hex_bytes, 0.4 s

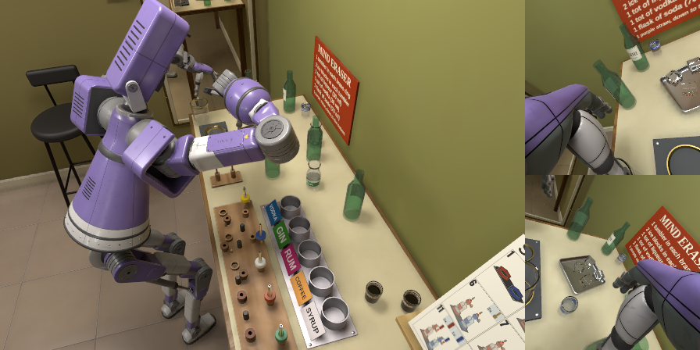R -83 721 1042, 4 100 -2, 47 0 88, 96, tips 15 -12 123, 21 106 124, 4 107 125, -13 107 122. L -272 772 1364, 1 100 0, -76 0 -65, 96, tips 15 12 123, 21 -106 124, 4 -106 125, -13 -107 122. Base. Camera 956, -3 69 73, 100 4 0

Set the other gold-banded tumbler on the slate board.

4E77756BB7E388B7A80008008008008008008008008008008008008005D68E59CB800800800000800800800800800800800800800800800800800800800
